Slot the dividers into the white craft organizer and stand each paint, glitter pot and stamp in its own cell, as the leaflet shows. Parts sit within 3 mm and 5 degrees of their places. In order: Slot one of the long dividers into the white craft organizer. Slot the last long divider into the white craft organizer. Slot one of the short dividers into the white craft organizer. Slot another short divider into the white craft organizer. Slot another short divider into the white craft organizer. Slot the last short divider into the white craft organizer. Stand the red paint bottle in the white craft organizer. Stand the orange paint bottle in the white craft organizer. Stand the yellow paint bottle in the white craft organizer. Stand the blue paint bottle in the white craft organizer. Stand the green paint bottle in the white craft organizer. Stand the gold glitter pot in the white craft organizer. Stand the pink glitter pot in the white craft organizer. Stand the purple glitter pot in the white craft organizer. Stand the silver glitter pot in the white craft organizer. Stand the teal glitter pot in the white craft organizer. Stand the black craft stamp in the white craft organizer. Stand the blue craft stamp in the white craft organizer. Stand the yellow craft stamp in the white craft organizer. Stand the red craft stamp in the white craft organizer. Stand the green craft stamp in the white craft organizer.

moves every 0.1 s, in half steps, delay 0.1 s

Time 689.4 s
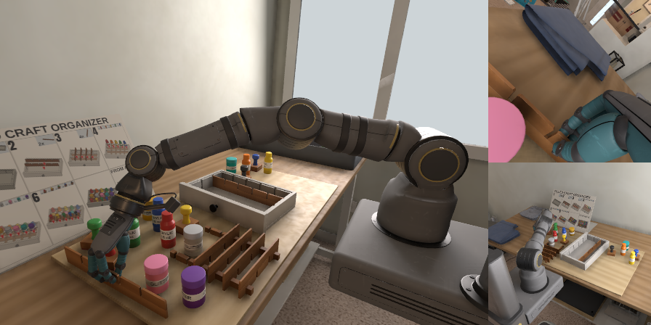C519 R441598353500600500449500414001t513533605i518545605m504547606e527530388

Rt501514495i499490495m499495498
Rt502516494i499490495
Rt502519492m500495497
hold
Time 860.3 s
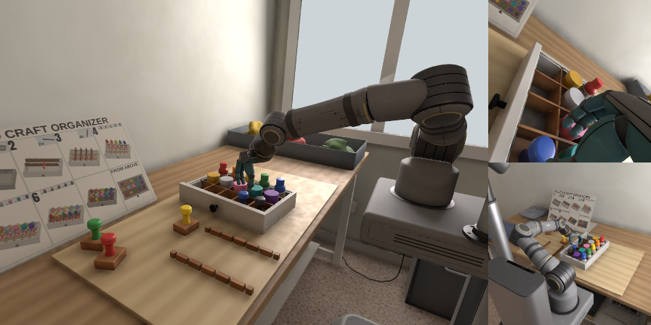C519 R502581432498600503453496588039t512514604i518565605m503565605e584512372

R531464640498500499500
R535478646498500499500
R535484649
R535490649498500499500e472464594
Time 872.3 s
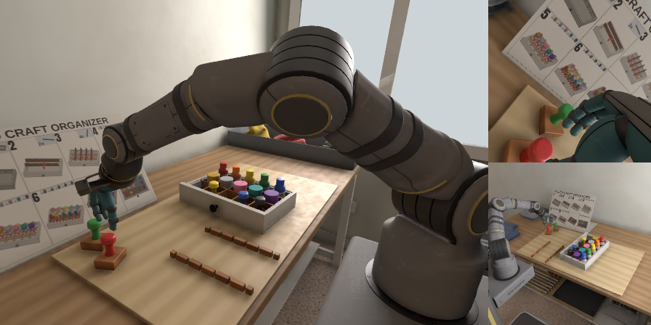C519 R430581373501600500425500566040t512513604i518565606m503566605e515507320

hold
hold
R501522503
R501544503
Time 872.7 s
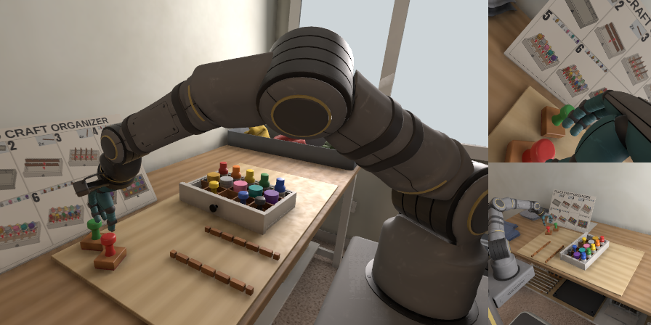C519 R430581373500600500425500566040t512513604i518565606m503566605e515507320

R501558503
R499554502
R501536503
hold
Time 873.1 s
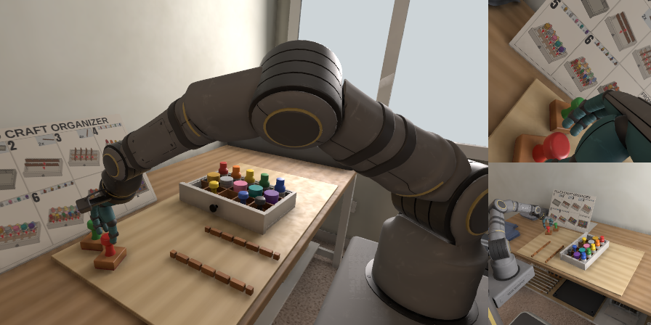C519 R430590373501600500425500566040t512513604i518565606m503566605e513510320

hold
R502502501
hold
hold
Rt500506500i500494500m500495500
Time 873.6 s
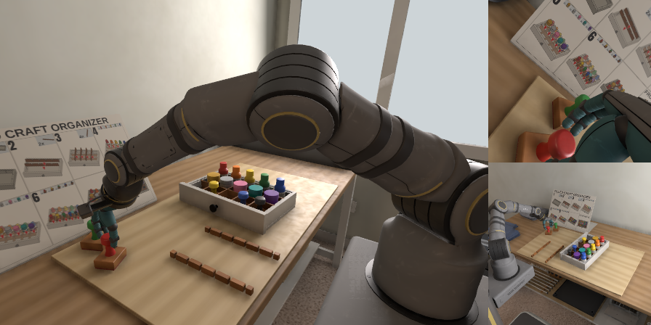C519 R430591373501600500425500566040t512513604i518565606m503566605e512511321

Rt500511500i500488500m500489500
Rt500503500i500496500m500496500
Rt501506499i500496499m500498500
Rt501511497i500494498m500499499
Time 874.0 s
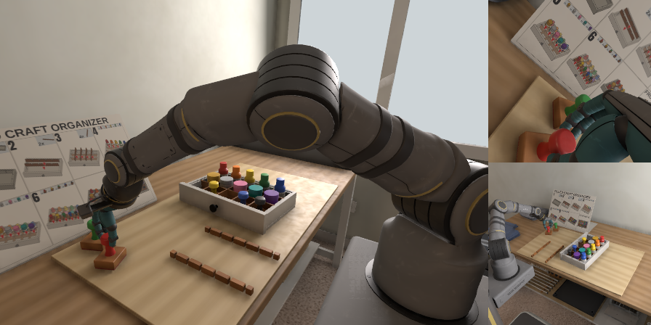C519 R430591373500600500425500566028t512519604i518558606m503559605e512511321

Rt502518495i499489497m501496498
R502484508
R508458518500502500500t502516496i499487496m500495499
R519440544500506500500e514472508
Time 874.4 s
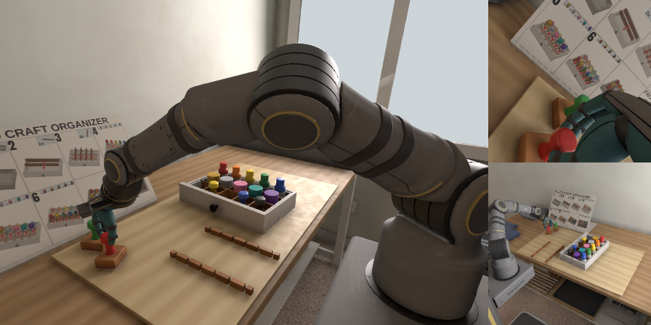C519 R430590374500600500425500566023t513522604i518558605m504558604e512511321

R536438576500514500500e515470519
R549446606500520500500e510474533
R558456625500524500500e507478545
R562464634500524500500e505484550
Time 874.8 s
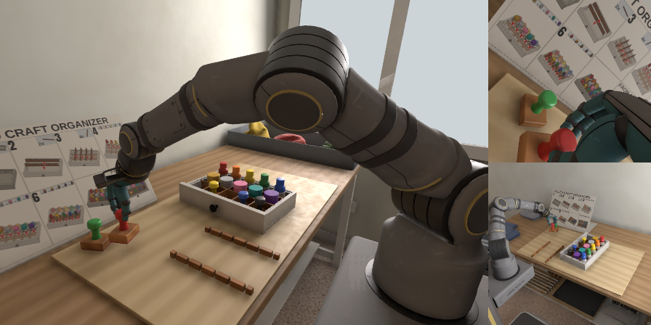C519 R436581385500600500430500572022t513522604i518557605m503557604e514507323

R564468635500524500500e502490556
R564470635500524500500
R564472635500524500500
R564474635500526500500
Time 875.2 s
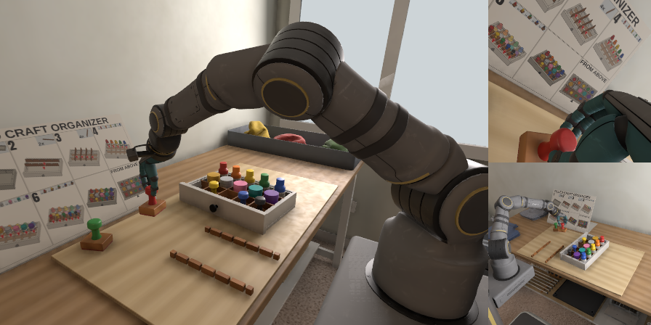C519 R445576407500600500440500580022t513522604i518557605m503557604e515505332

R563478636500526500500
R563482636500526500500
R564484637500526500500
R564492635502524501500
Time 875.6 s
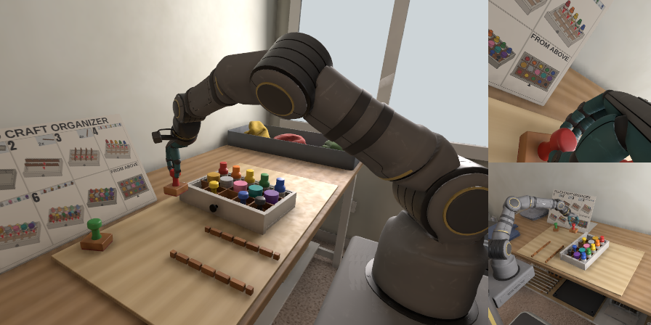C519 R455573428500600499452501588022t513522604i518557605m503557604e514506343

R563500632502524501500
R556514615502522501500
R542526586500518500500e500548559
R527528555500512500500
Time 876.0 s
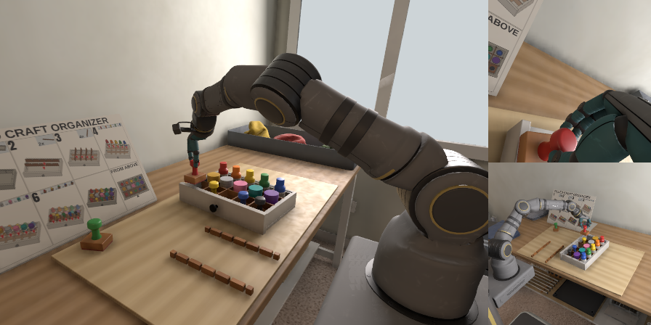C519 R465573448500600500464500593022t513522604i518557605m503557604e515512356

R514520528
hold
hold
R500500500
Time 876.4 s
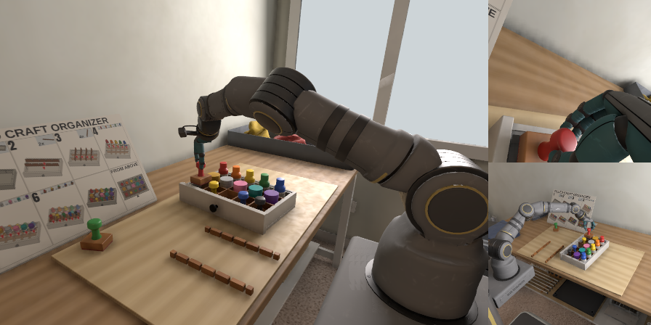C519 R467576453500600499468501595022t513522604i518557605m503557604e515516361

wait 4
R498498499t501516496
hold
hold
hold
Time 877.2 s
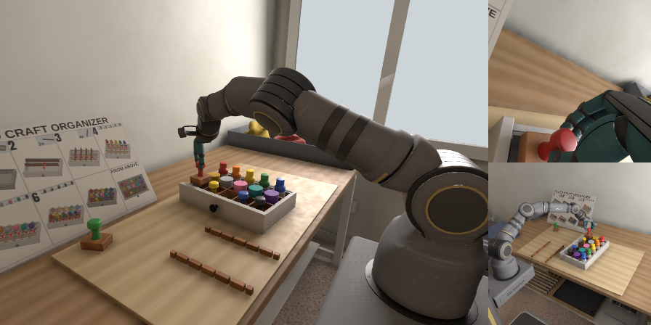C519 R467576453500600500468500595022t512522604i518557605m503557604e515517361

R502512496501502503500
R501524494
R501544494503502504500
R502556496501502503500
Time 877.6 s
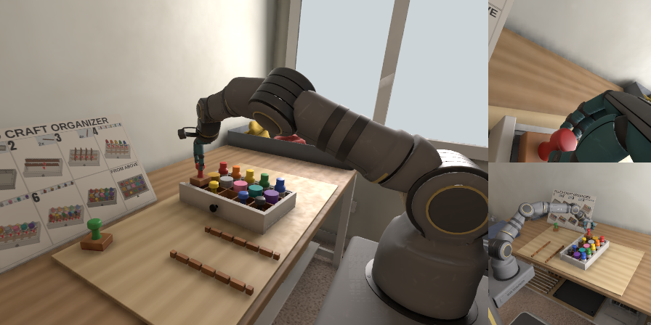C519 R467578452499600500468500595022t512522604i518557605m503557604e514517361

R501556498
R503548499
R502534501
R502520501
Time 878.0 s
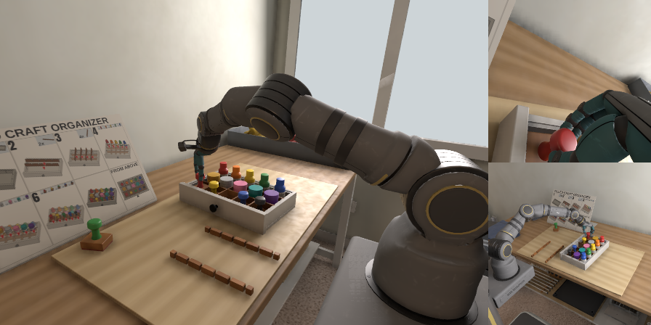C519 R467586452498600500469499595022t512522604i518557605m503557604e513519361

hold
R500504500
hold
hold
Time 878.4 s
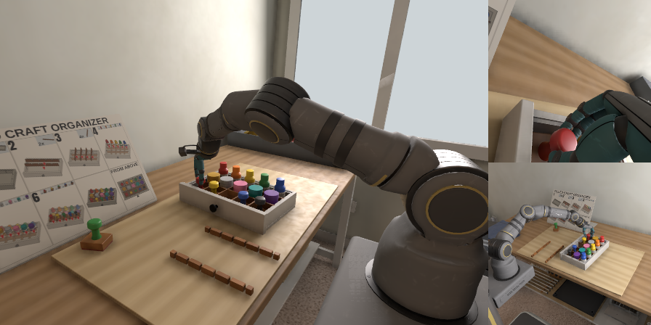C519 R467589452498600500469499595022t512522604i518557605m503557604e513520361

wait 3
R502502501
hold
hold
Rt501512497i500491498
R500502500500498500500t500504499i500497499m500499499
Rt500499500i500501500m500501500
R500500500t500499500
R500500500500498500500t500498500i500502500m500502500
R500494500t500498500i500502500m500503500
R497472496t500493500i500506500m500506500
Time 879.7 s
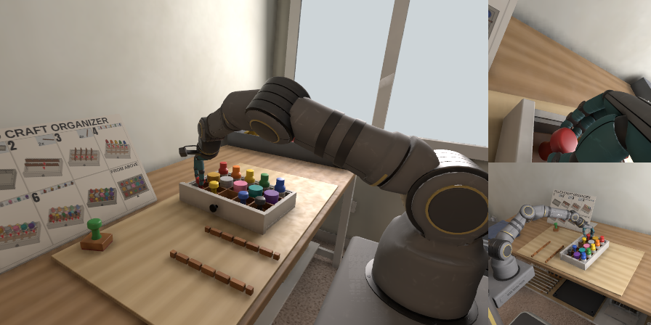C519 R467589452498600500468499595027t512520604i518560605m503559604e513520361

R491446488i500506500m500506501
R469436460500496500500i500504500
R448444433500492500500
R429462409501488498500t501499500
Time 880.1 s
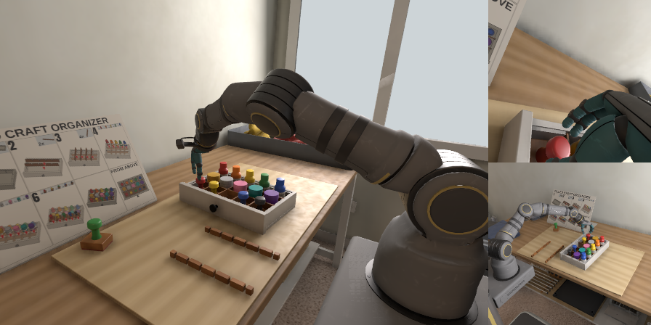C519 R464582449498600500467499594039t512514604i518566605m503565605e514517359

R419478397501484498500m501500500
R415490392499482497500e481500435
R413496392498482499500
R413502392498482499500
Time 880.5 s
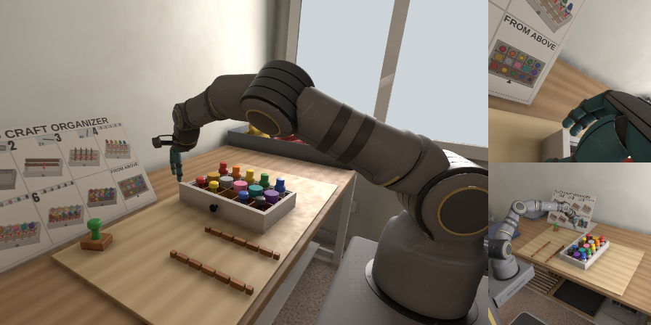C519 R452578433499600501459499591040t513513604i518566605m504566605e511514349

R413504392500482500500
R416506391500482500500
R414508390500482500500
R414508390500484500500
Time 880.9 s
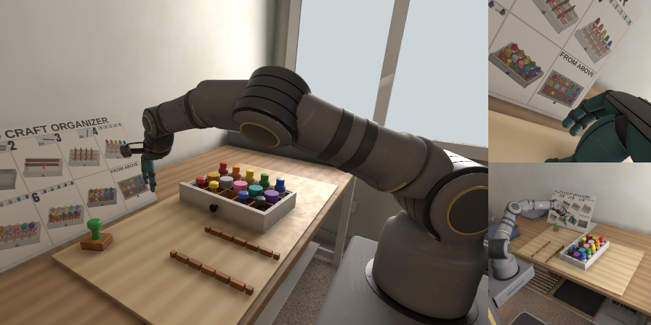C519 R438579415499600501450499587040t513513604i518566605m504566605e509516341

R415508392500484500500
R416508395500484500500
R420508400498484499500
R435506415498486499500
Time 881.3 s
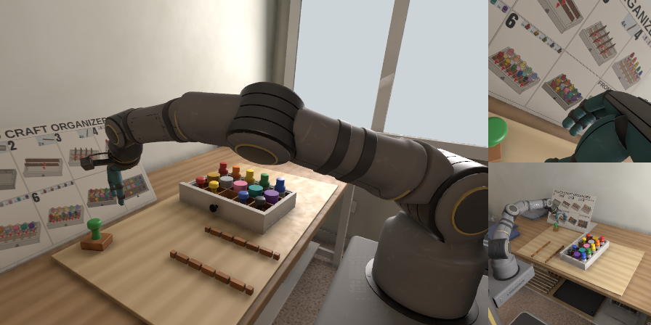C519 R424580398500600501443499582040t513513604i518566605m504566605e506521335

R451504435500488500500
R471502461
hold
R494500494
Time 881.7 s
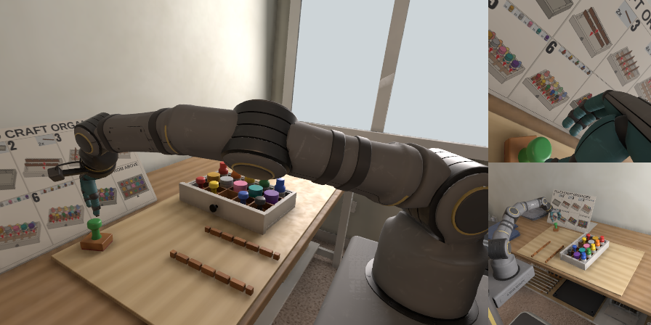C519 R416581388500600501438499578040t513513604i518566605m504566605e505526335

hold
hold
hold
R501522503
R501544503
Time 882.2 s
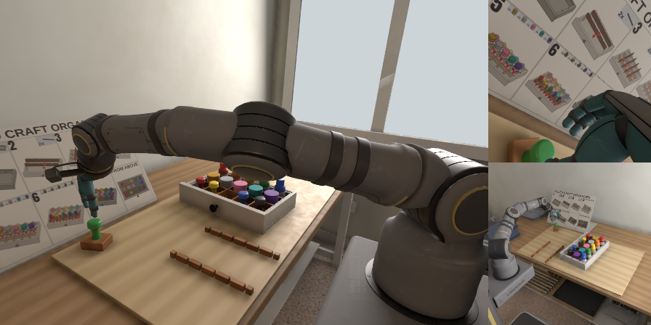C519 R416582387500600501438499578040t513513604i518566605m504566605e505527335

R501558503
R502554501
R502536501497500501500
hold
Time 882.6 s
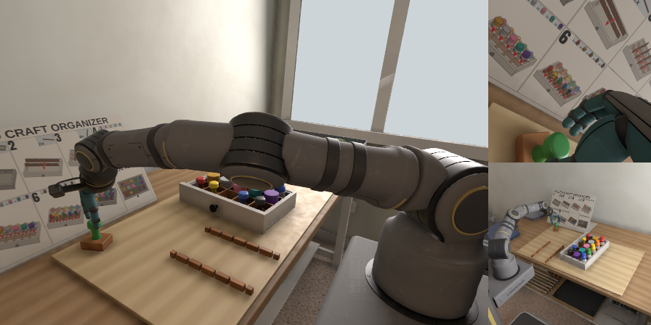C519 R416590388500600501438499578040t513513604i518566605m504566605e504530335

hold
R500502500500500500500
hold
hold
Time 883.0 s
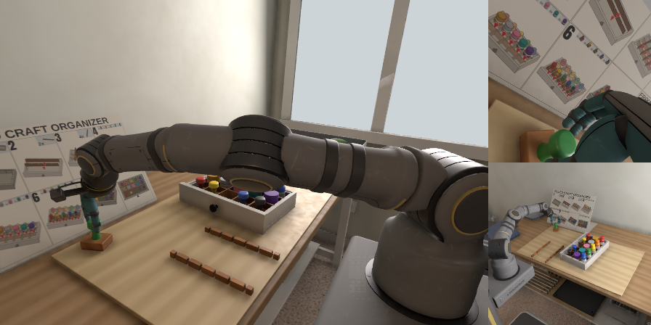C519 R416591387500600500438500578040t513513604i518566605m504566605e504531335

hold
Rt500506500i500495500m500494500
Rt500511500i500489500m500489500
Rt500503500i500498500m500499500
Rt500508498i499496499m500499499
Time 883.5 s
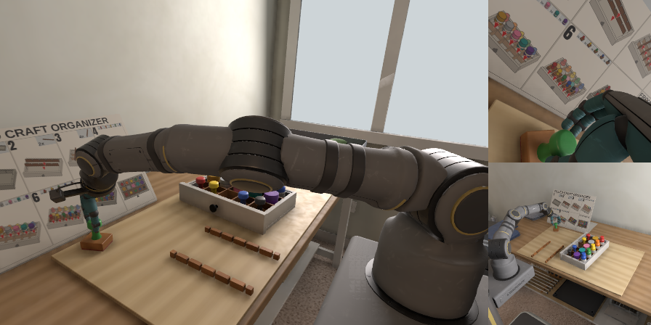C519 R415592387500600500438500578030t513518605i518561605m504560606e504531335

Rt501513496i499493498m500498498
Rt501517495i499490497m500495498
Rt501514496
Rt501515496i500489497m500494499
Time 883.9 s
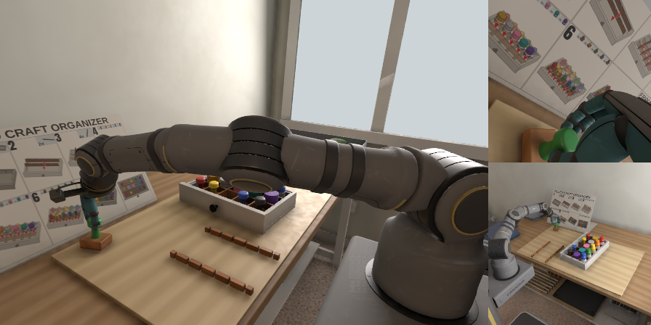C519 R415592387500600500438500578024t513523603i517559605m504560605e504531335

R506484506e502494492
R517456511500496500500
R539434528500488500500t502516495i500489497m500494498
R573432551500474500500t501513496i499491498
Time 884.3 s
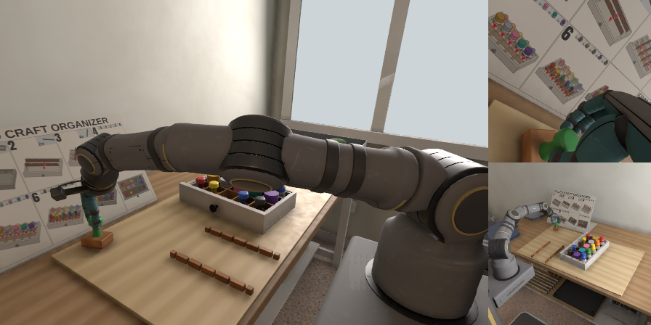C519 R416590388500600500437500578023t513523604i518558604m503559605e504530334

R600444568500462500500t501511498i499492499m500495499
R618458576500454500500t501513496i499491498
R625468577500450500500t502515496i499490498m501494499
R626472578500448500500t502516495i500490497m501494498
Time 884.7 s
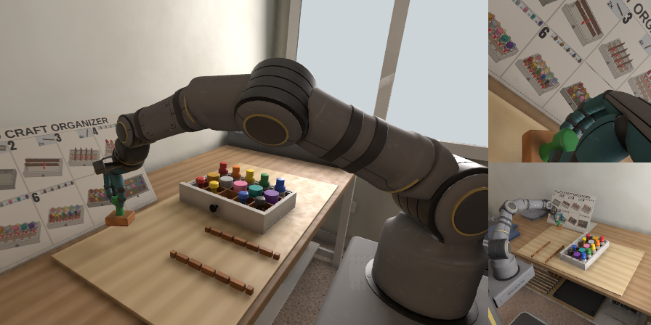C519 R429580397499600500425500566023t513523604i518557605m503559605e511511336

R626472578501448498500t502518495i500488497m501492498
R627470580500448500500e587440588
R626470582500448500500e580458580
R625472584500448500500
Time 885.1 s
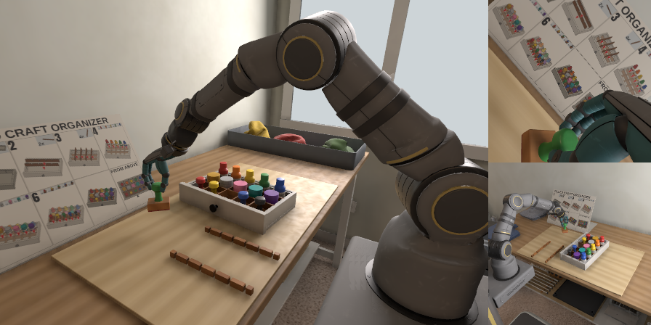C519 R449576410500600500410500543022t513523604i519557605m504558606e525496351

R627476585500450500500
R627480585500450500500
R627488585500450500500
R625500584500450500500
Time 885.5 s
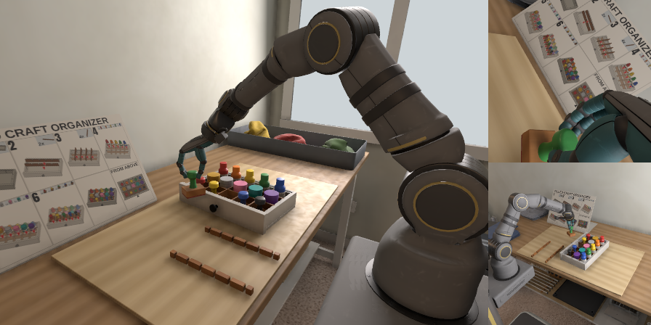C519 R469572423500600500401500517022t513523604i519557605m504558606e535493362

R609516573498454499500
R581532553498464499500
R551534532498474499500
R525524516500486500500
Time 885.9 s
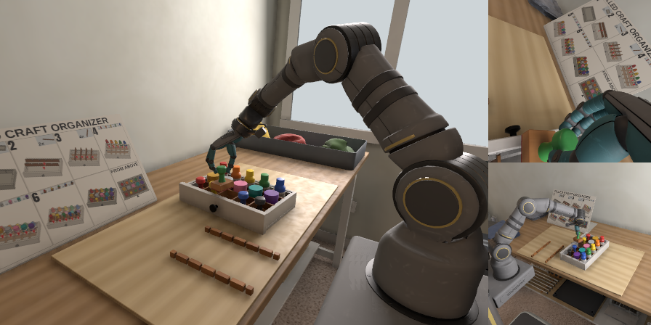C519 R487574434500600500400500491022t513523604i519557605m504558606e541497373

Rt501515495i498491497m500493497
Rt501512497i498493498m500494498
hold
Rm501495498
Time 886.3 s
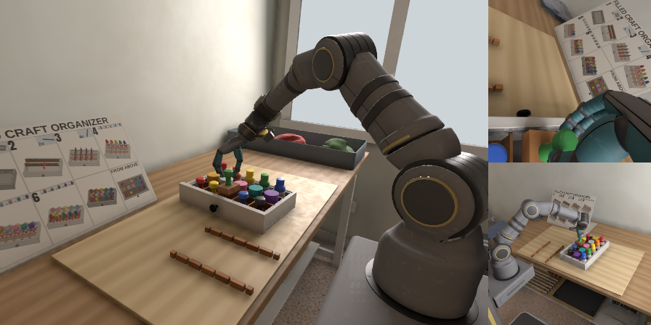C519 R490577436500600500401500485023t513522604i518557605m503558605e541500376

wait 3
R498498499
hold
hold
R501504498501494503500
R502508496502488505500
